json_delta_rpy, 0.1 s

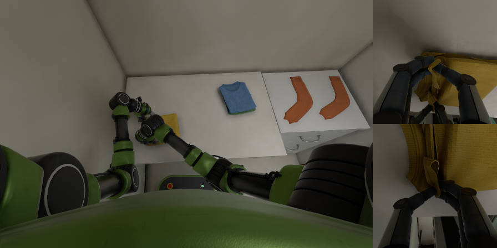R 360 191 814, 7 -8 -99, 21 -97 9, 0, tips 0 -5 141, 12 8 145, -12 7 144. L 494 224 814, 1 -4 -100, 21 -98 5, 0, tips 0 5 141, 12 -9 145, -12 -8 144. Base. Camera 92 2 1657, 40 0 -91, 0 -100 0

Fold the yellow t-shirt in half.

{"right": {"position": {"x": -0.3, "y": 1.4, "z": -0.6}, "rotation": {"roll": 1.2, "pitch": 0.6, "yaw": 0.0}, "thumb": {"thumb_x": 0.0, "thumb_y": -2.0, "thumb_z": 1.2}, "index": {"index_x": 0.0, "index_y": 2.1, "index_z": 1.1}, "middle": {"middle_x": 0.0, "middle_y": 1.2, "middle_z": 0.2}}, "left": {"position": {"x": -0.3, "y": 1.0, "z": -0.7}, "rotation": {"roll": 0.3, "pitch": 0.1, "yaw": 0.0}, "thumb": {"thumb_x": 0.0, "thumb_y": 2.1, "thumb_z": 2.1}, "index": {"index_x": 0.0, "index_y": -2.1, "index_z": 1.0}, "middle": {"middle_x": 0.0, "middle_y": -2.1, "middle_z": 2.0}}}
